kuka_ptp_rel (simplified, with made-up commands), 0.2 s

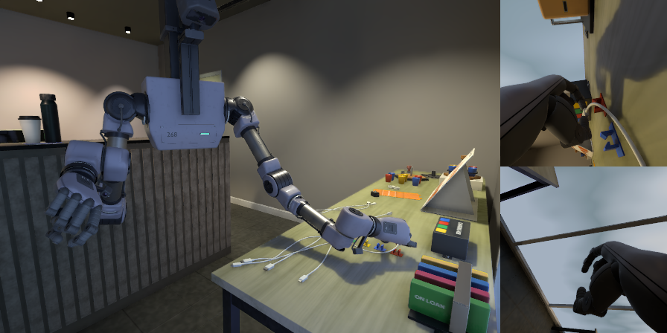R joints 5 10 131 0 -75 -37, 509 -346 1030, 46 -50 -73, 84 51 18, 16, tips 16 25 108, 23 68 109, 5 44 74, -11 40 66, -27 38 59. L joints 29 12 42 -68 -60 37, 562 563 854, -32 80 -50, -88 -45 -15, 3, tips 15 -33 108, 22 -58 110, 5 -45 62, -12 -43 55, -28 -41 50. Torso joints 470. Base. Camera 1031 -243 1239, -87 46 -16, 46 89 0

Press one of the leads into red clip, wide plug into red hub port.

R: GRIP(15.5)
L: PTP_REL {A1 -0.26, A2 0.48, A3 0.34, A4 1.41, A5 0.75, A6 0.03}
L: GRIP(0.0)
L: SET_thumb({thumb_x 0.0, thumb_y 1.0, thumb_z 0.5})
